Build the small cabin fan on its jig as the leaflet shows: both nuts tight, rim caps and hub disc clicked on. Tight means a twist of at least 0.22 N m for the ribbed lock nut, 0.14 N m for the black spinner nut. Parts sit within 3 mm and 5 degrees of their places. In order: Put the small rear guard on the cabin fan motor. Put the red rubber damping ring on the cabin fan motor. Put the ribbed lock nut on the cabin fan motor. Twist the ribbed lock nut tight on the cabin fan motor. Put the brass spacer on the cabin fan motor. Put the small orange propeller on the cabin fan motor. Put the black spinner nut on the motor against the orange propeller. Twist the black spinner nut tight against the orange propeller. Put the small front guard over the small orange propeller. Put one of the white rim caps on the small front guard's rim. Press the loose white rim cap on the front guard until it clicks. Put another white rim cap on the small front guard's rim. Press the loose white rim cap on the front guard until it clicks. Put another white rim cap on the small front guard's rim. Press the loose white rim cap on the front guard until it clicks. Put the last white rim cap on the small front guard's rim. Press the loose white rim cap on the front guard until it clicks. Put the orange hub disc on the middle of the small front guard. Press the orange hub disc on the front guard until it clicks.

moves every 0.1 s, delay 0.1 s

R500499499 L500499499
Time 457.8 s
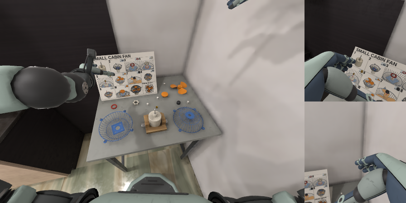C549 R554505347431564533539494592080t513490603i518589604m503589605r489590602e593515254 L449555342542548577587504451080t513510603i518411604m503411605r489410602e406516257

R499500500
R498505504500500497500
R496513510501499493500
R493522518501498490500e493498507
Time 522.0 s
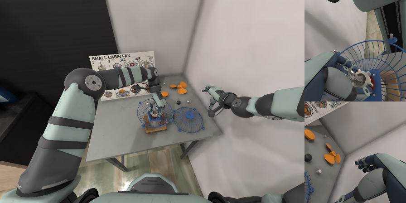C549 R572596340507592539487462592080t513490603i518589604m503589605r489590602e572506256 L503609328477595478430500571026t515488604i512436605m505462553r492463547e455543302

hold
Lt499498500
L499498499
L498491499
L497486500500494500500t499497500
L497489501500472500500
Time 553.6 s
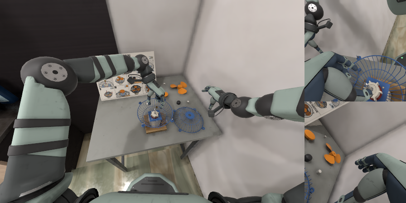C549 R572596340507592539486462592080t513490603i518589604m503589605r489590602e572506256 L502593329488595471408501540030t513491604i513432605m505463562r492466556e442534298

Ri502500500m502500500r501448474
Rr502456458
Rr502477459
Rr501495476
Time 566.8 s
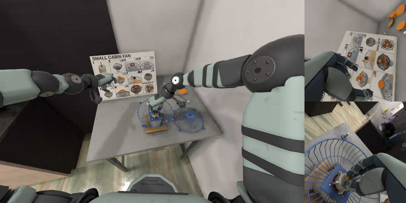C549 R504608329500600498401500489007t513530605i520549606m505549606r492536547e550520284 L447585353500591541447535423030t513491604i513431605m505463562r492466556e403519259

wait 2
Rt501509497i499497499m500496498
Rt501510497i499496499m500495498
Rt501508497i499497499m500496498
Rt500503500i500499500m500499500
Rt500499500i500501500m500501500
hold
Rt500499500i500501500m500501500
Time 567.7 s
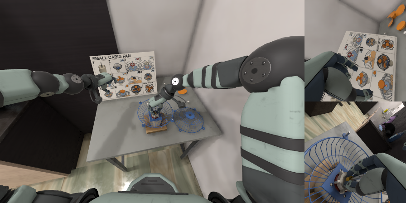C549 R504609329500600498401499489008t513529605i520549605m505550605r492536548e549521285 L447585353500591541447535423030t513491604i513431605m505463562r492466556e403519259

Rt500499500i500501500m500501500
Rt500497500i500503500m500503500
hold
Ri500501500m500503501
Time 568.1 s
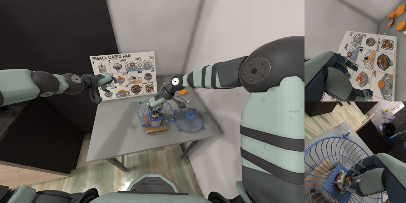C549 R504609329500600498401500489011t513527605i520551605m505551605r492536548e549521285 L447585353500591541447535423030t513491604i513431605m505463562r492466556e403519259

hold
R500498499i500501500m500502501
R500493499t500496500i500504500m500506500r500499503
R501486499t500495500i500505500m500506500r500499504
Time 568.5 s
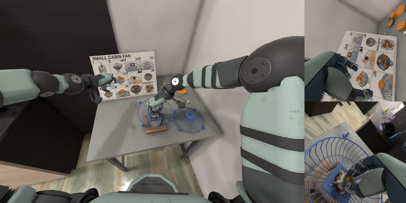C549 R504609328500600498401500489015t513525605i520553605m505554606r492536548e549521285 L447585353500591541447535423030t513491604i513431605m505463562r492466556e403519259

R501479499m500503500r500499505
R501475499r500499504
R501474499i500501500r500499504
R501477499
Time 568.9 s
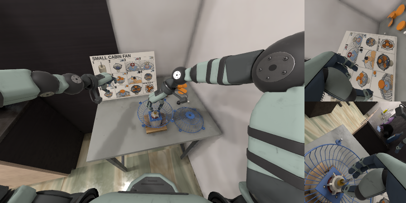C549 R504600329500600498401500489024t513521605i520557605m505558606r492534553e551518282 L447585353500591541447535423030t513491604i513431605m505463562r492466556e403519259

R501485499
hold
hold
hold
Ri500502501m500499499
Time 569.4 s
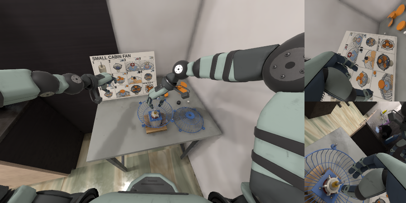C549 R504595329500600498401499489024t513521605i520557605m505558606r492534555e552516279 L447585353500591541447535423030t513491604i513431605m505463562r492466556e403519259

Rt500493501i499510502m500493495
Rt500482501i498521501m499482481
Rt500473499i495525499m500480468
Rt500475497i495522496m500488467
Ri495512497m501497478
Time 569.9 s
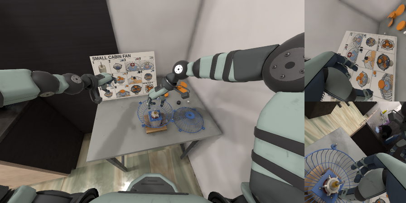C549 R504595329500600498401499489041t513505606i518577607m504541587r492534555e552516279 L447585353500591541447535423030t513491604i513431605m505463562r492466556e403519259

Rm500499491
Ri498503499m500499495
hold
hold
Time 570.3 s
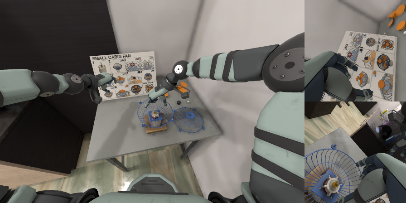C549 R504595329500600498401499489060t512490603i513588604m505537565r492534555e552516279 L447585353500591541447535423030t513491604i513431605m505463562r492466556e403519259

hold
R510499500502510502500t500509501i500497501
R520499501504521505500t500512502i500493502
R525499500505526506500t500514501i500490501
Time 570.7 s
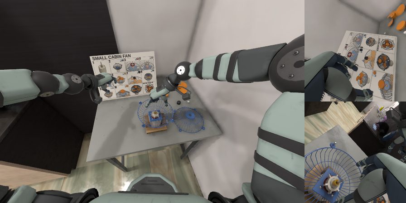C549 R507595329498600500400498498056t513494604i513588604m505536563r492534555e553515278 L447585353501591541447535423030t513491604i513431605m505463562r492466556e403519258

R525500500505526505500t500506500i500489500
R525500501505526505500t500504500i500490500
R524500502506526505500t500504500i500496500
R523500502506526505500t500502500
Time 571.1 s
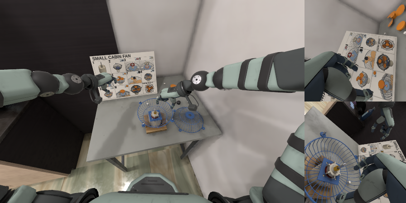C549 R516595330491599510407488535039t513503604i513574605m505536563r492534555e558509269 L447585353500591541447535423030t513491604i513431605m505463562r492466556e403519259

R523500501505526505500t500506500i500496500m500500499
R524500501505526505500t500501500i500499500
R524500502505526505500t500501500i500498500
R523500503506525505500
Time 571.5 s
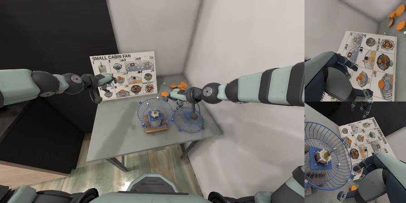C549 R526595331490597521428478566034t513507605i513572605m505536562r492534555e560505261 L447585353500591541447535423030t513491604i513431605m505463562r492466556e403519259

R522501504506525505500
R521502505505526505500
R520502507505526505500
R519503511504526505500
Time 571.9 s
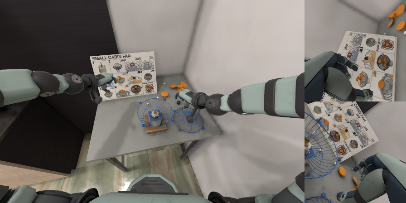C549 R535596334492595532460468586034t513507604i513572605m505536562r492534555e557504257 L447585353500591541447535423030t513491604i513431605m505463562r492466556e403519259

R520506516503525506500
R519509525501524509500
R518511533498524512500
R514513538497524513500
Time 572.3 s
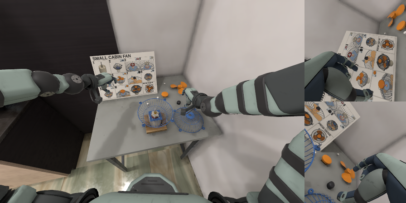C549 R544599343494593536496463593034t513507604i513572605m505536562r492534555e546505262 L447585353500591541447535423030t513491604i513431605m505463562r492466556e403519259

R510514540497524513500e491519532
R506514540497524513500e501520532
R506513539497524514500e502521532
R506513539497523514500e498524531
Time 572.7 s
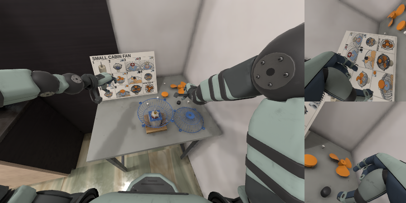C549 R548604360488593535535471589034t513507604i513572605m505536562r492534555e543513274 L447585353500591541447535423030t513491604i513431605m505463562r492466556e403519259

R506514540497523513500
R506514540497523513500
R506514540497523513500
R507515539497523513500
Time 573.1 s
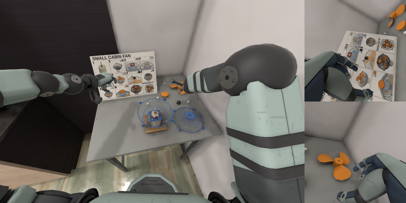C549 R550611378482592535567485573034t513507604i513572605m505536562r492534555e542524287 L447585353500591541447535423030t513491604i513431605m505463562r492466556e403519259

R508516538497522512500
R509517538498516509500
R510519538499509505500
R511518534
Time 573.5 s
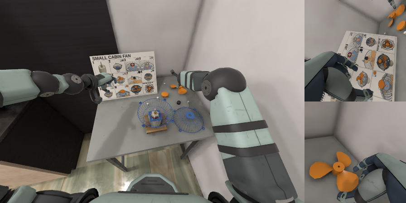C549 R554619397478590536586501551034t513507604i513572605m505536562r492534555e544546301 L447585353500591541447535423030t513491604i513432605m505463562r492466556e403519258

R510516529
R508512522
R506509515
R503504507
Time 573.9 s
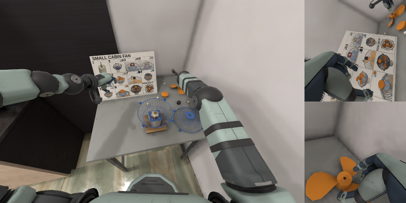C549 R557625406478590536586501551034t513507604i513572605m505536562r492534555e545561305 L447585353500591541447535423030t513491604i513431605m505463562r492466556e403519258

hold
hold
hold
R501499498
R501500499
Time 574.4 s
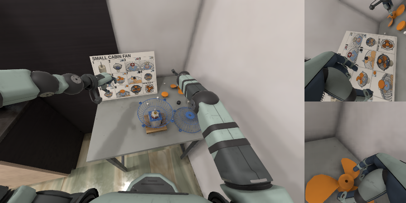C549 R557626408478590537586500551034t513507604i513572605m505536562r492534555e545566306 L447585353500591541447535423030t513491604i513431605m505463562r492466556e403519258

R502504501501501501500
R501509502
R501512501
R500512500
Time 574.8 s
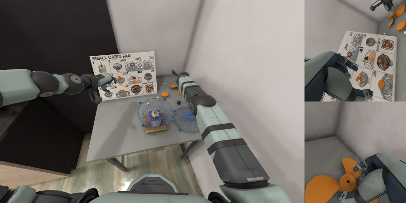C549 R557629409478590538586501550034t513507604i513572605m505536562r492534555e546571307 L447585353500591541447535423030t513491604i513431605m505463562r492466556e403519258

R501510498
R500508497
R501504497
hold
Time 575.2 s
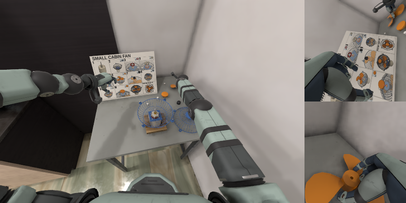C549 R557633410477590538586501550034t513507604i513572605m505536562r492534555e546577307 L447585353500591541447535423030t513491604i513432605m505463562r492466556e403519258

hold
R501500497i499500500
hold
hold
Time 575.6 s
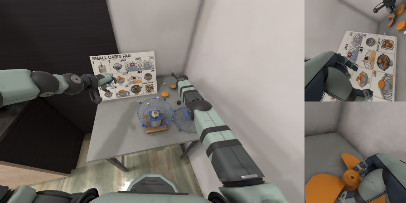C549 R557633410478590538586500550034t513507604i513572605m505536562r492534555e546578307 L447585353500591541447535423030t513491604i513431605m505463562r492466556e403519258

hold
hold
R501499496
hold
hold
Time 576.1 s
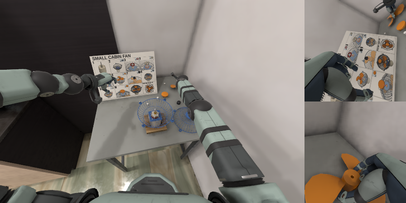C549 R557633409478590538586500550034t513507604i512572605m505536562r492534555e546577307 L447585353500591541447535423030t513491604i513431605m505463562r492466556e403519258

R501499497i501500500
hold
hold
hold
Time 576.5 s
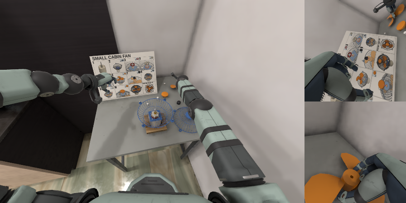C549 R557633409478590538586500550034t513507604i513572605m505536562r492534555e546577307 L447585353500591541447535423030t513491604i513431605m505463562r492466556e403519258

hold
hold
Rt500503500i500497500
Rt500505500i500495500
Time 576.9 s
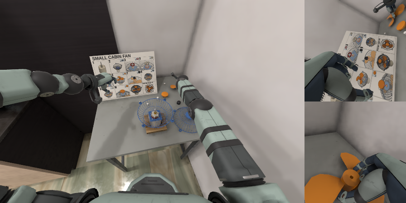C549 R557633409478590538586500550034t513507604i513572605m505536562r492534555e546577307 L447585353500591541447535423030t513491604i513431605m505463562r492466556e403519258

hold
Rt500504500i500495500
Rt500504500i500495500
Rt500504500i500495500
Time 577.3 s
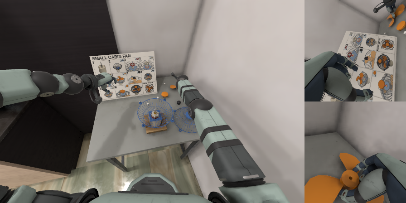C549 R557633409478590538586500550028t513512605i513567605m505536562r492534555e546577307 L447585353500591541447535423030t513491604i513431605m505463562r492466556e403519258

Rt500504500i500495500
Rt500504500i500495500
Rt500504500i500495500
Rt500499500i500495500
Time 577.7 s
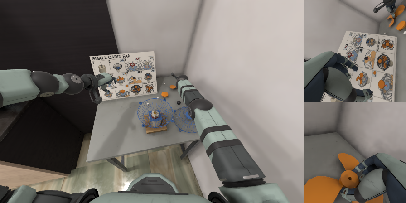C549 R557633409478590538586500550021t513515605i513562606m505536562r492534555e546577307 L447585353500591541447535423030t513491604i513431605m505463562r492466556e403519258

hold
Rt500507499i500493499
Rt501515497i501489497m500500498r500500498
Rt502521495i502484495m500500497
Rr500500497
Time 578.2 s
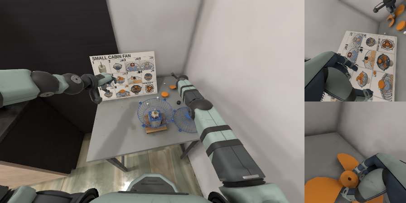C549 R557633409478590538586500550019t513516604i513559606m505536562r492534555e546577307 L447585353500591541447535423030t513491604i513431605m505463562r492466556e403519258

R501494497i502483495m500500497
R501484497500501500500t501518496r500500498
R500472497501500500500m500500497r500500498
R497462493500497500500
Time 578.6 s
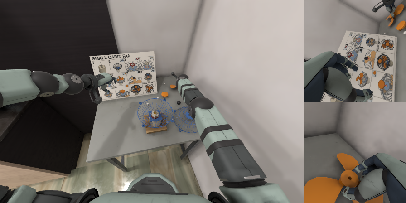C549 R557631409478590538587500550017t513518604i513559605m505536558r492534552e545574306 L447585353500591541447535423030t513491604i513432605m505463562r492466556e403519258

R495460487500490499500m500500497r500500498
R492467481500481499500
R489473477500475500500t502518496m500500498r500500498
R487476474499473501500
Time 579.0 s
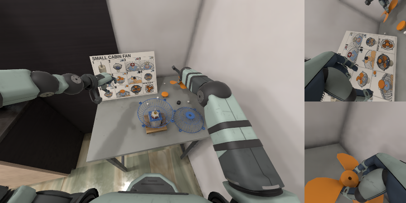C549 R555616405473590535578499562017t512518604i513559605m505536555r492534550e548551303 L447585353501591541447535423030t513491604i513431605m505463562r492466556e403519258

R487476474499472501500m500501499r500501498
R487477474500472500500
R487477475500473500500
R486477475500473500500
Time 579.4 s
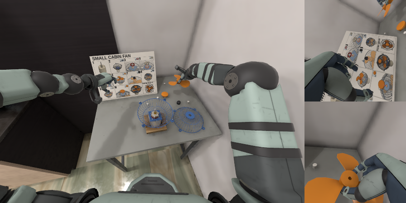C549 R548606394462590521548500588018t512518604i513559605m505537553r492535548e557534296 L447585353500591541447535423030t513491604i513431605m505463562r492466556e403519258

R486478475500472500500m500501499r500501499
R485480474499472500500
R484482472499472500500
R482483471499473501500
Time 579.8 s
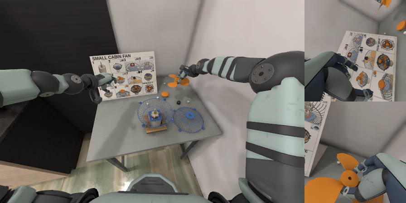C549 R541597383457590505510499600018t512518604i513559605m505538553r492535547e563527290 L447585353500591541447535423030t513491604i513431605m505463562r492466556e403519259

R481486469499473501500
R478488467500472500500
R477491466500472500500
R476494466500473500500
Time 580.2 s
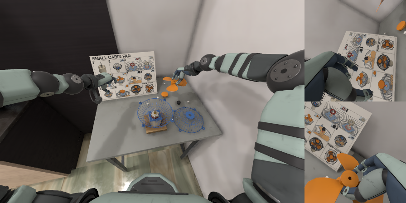C549 R532591370458590487470500595018t512518604i513559605m505538552r492536547e567525287 L447585353500591541447535423030t513491604i513431605m505463562r492466556e403519259

R476496466499473500500
R475497465499473500500
R475497465499473500500
R475496465499472500500
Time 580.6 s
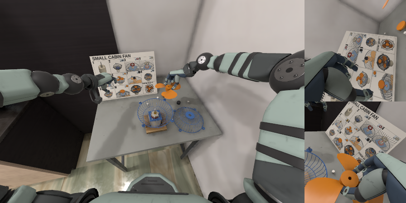C549 R522589355467590472435500576018t512518604i513559605m505538552r492536547e567524286 L447585353500591541447535423030t513491604i513431605m505463562r492466556e403519259

R475497465500472501500
R475498465500473501500
R476501466500477500500
R478505469499484500500
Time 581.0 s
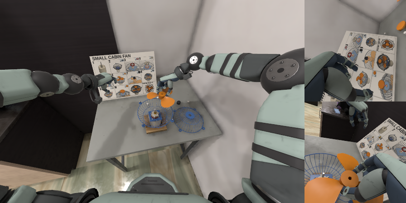C549 R510588339482590460408500540018t512518604i513559605m505538552r492536547e563525288 L447585353500591541447535423030t513491604i513431605m505463562r492466556e403519259

R483507474499492500500
R488509480500497500500e485495497
R494508488
R498504494
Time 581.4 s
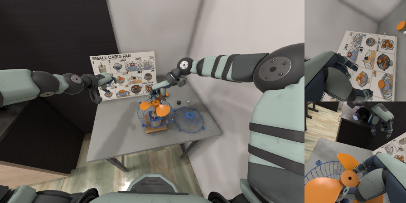C549 R504591330487590458405500530018t512518604i513559605m505538552r492536547e558523287 L447585353500591541447535423030t513491604i513431605m505463562r492466556e403519259

hold
hold
hold
hold
